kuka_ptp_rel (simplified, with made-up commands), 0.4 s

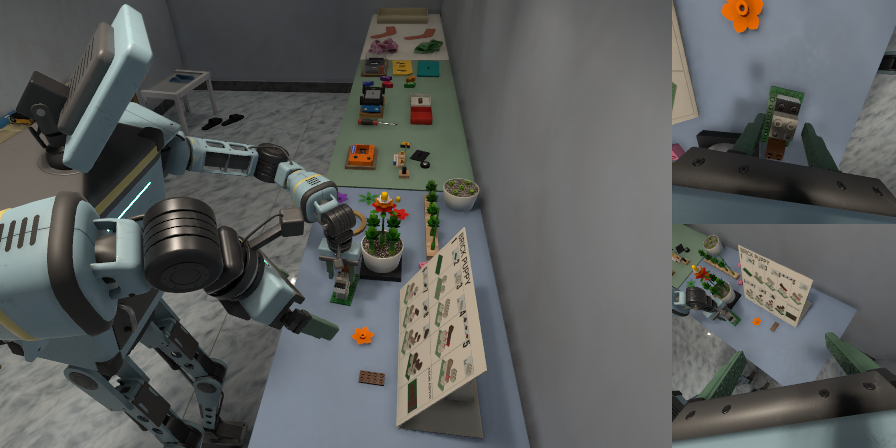R joints -14 142 34 89 -31 55 -24, 529 -245 1319, 40 41 -82, 71 -70 0, 110. L joints 73 38 -76 85 -113 85 -51, 504 235 869, 1 1 -100, -99 12 -1, 52. Torso joints 502. Base. Camera 645 -604 1753, -14 76 -63, 99 15 -3

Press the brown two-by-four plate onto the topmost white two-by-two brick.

L: PTP_REL {A1 1.60, A2 -0.09, A3 1.47, A4 1.18, A5 1.68, A6 2.18, A7 2.90}
